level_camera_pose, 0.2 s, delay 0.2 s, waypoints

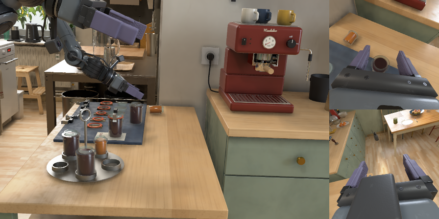R -52 53 669, 93 36 -8, -8 -1 -100, 94. L -95 361 1478, 82 51 25, 29 0 -96, 69. Base. Camera 1302, 1 28 96, 100 -4 0
R487513417593536492492499400094 L476590619582551525529500404069 B500500500

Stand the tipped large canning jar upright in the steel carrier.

R487513417592537492492500400094 L476591619569572511516500401080
